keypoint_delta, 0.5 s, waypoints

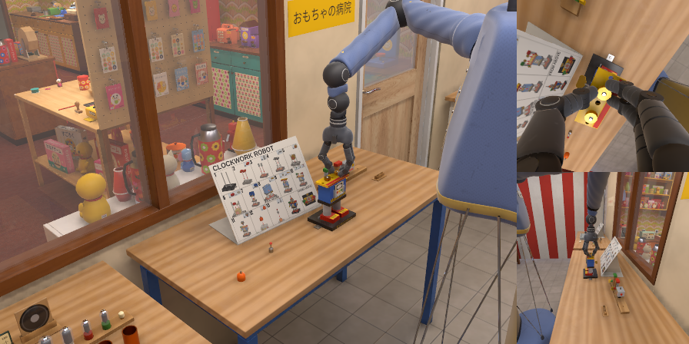R 254 802 1712, 0 100 0, 92 0 -40, 13, tips 0 -20 176, 15 13 178, -15 18 178. Base. Camera 1000, -2 42 91, 100 5 0

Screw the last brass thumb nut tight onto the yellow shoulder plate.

R500500500524500505473500492t500512495i500490497m500487495 B500500500
